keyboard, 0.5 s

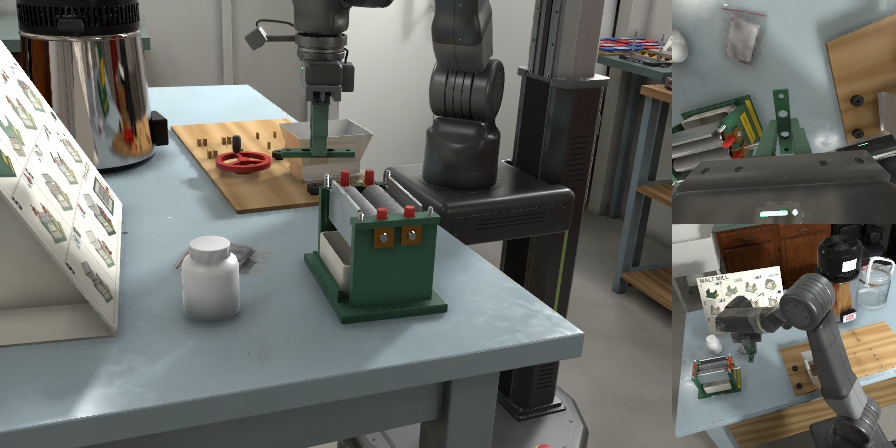R -17 285 1034, -1 100 0, -10 0 99, 19. Base. Camera 1256, 1 36 93, 100 -3 0

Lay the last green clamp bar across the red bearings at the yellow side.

> d46 r16 s75 q9 x19
